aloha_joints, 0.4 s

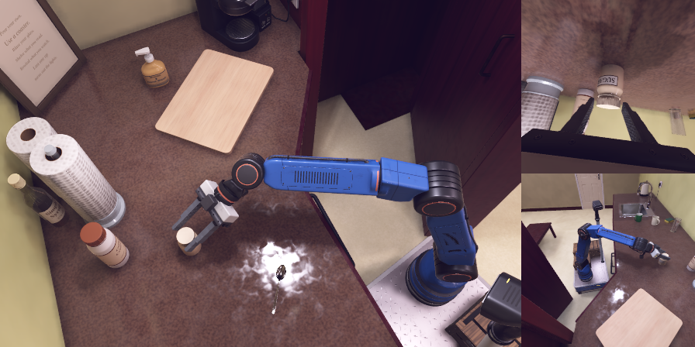R joints -48 18 73 47 48 -58, 754 690 1021, 4 85 -52, -100 5 1, 66. Camera 244 720 2155, 42 -25 -87, -59 -81 -5
[-0.841, 0.313, 1.277, 0.813, 0.835, -1.007, 0.51]

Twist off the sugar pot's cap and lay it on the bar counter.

[-0.969, 0.246, 1.358, 0.209, 0.553, -0.241, 0.51]
